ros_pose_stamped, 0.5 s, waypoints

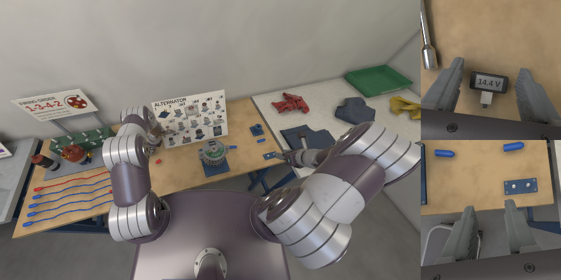R 341 -336 225, 52 19 -83, 35 -94 0, 33. L 478 375 26, 0 45 -89, 100 -2 -1, 62. Base. Head 0 58. Camera 11 0 879, 53 0 -85, 0 -100 0
right_pose: {position: {x: 0.3411, y: -0.3362, z: 0.2252}, orientation: {x: -0.941, y: -0.168, z: -0.288, w: 0.051}}
right_gripper: {position: 0.0335}
left_pose: {position: {x: 0.4780, y: 0.3746, z: 0.0262}, orientation: {x: -0.695, y: -0.680, z: -0.164, w: 0.166}}
left_gripper: {position: 0.0624}
base: {forward: 0.0000, left: 0.0000, turn_left: 0.000}
head: {pan: -0.001, tilt: 1.011}

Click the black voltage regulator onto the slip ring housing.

right_pose: {position: {x: 0.3411, y: -0.3362, z: 0.2251}, orientation: {x: -0.941, y: -0.168, z: -0.288, w: 0.051}}
left_pose: {position: {x: 0.4775, y: 0.3746, z: 0.0263}, orientation: {x: -0.695, y: -0.680, z: -0.163, w: 0.167}}
left_gripper: {position: 0.0307}
base: {forward: 0.0001, left: -0.0001, turn_left: 0.000}
